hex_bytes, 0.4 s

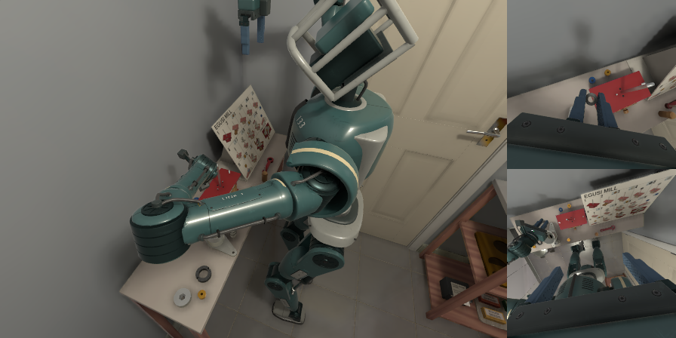R 0 222 775, 0 100 0, 37 0 93, 110. L -212 633 581, -34 82 46, 81 0 59, 20. Base. Camera 839, 0 69 72, 100 0 0

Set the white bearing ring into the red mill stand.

8008008008008008000009BCB228345DE7E5AFFDF8800800800
